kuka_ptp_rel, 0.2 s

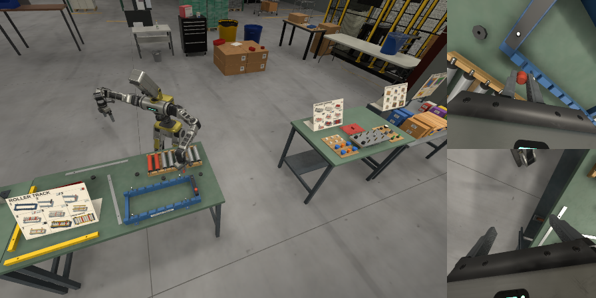R joints 127 70 -97 117 -65 109 -115, 329 -299 316, -1 0 -100, 26 97 0, 110. L joints 107 61 -121 64 -75 80 68, 490 495 134, 0 -1 -100, 93 -36 1, 21. Torso joints 418. Base. Camera 1254 1074 1314, -67 -22 -71, -35 94 3

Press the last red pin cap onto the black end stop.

L: PTP_REL {A1 -2.55, A2 -1.88, A3 0.85, A4 -11.72, A5 2.23, A6 1.43, A7 -0.44}
L: GRIP(0.0)
